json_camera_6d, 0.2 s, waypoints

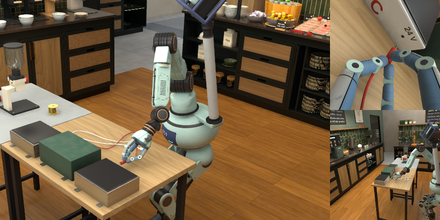R -165 221 1860, -56 78 -26, -82 -50 26, 8, tips 0 -3 145, 16 9 147, -7 12 144. Base. Camera 1796, 4 -92 -40
{"arm": {"position": [-0.165, 0.221, 1.860], "rotation": [-0.074, -0.366, -0.928, -0.823, -0.503, 0.264], "gripper": 0.008, "thumb": [0.000, -0.003, 0.145], "index": [0.016, 0.009, 0.147], "middle": [-0.007, 0.012, 0.144]}, "base": [0.000, 0.000, 0.000]}

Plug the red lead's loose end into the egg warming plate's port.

{"arm": {"position": [-0.170, 0.224, 1.856], "rotation": [-0.087, -0.367, -0.926, -0.815, -0.508, 0.278], "gripper": 0.005, "thumb": [0.000, 0.010, 0.137], "index": [0.016, 0.009, 0.147], "middle": [0.002, -0.003, 0.136]}, "base": [0.000, 0.000, 0.000]}
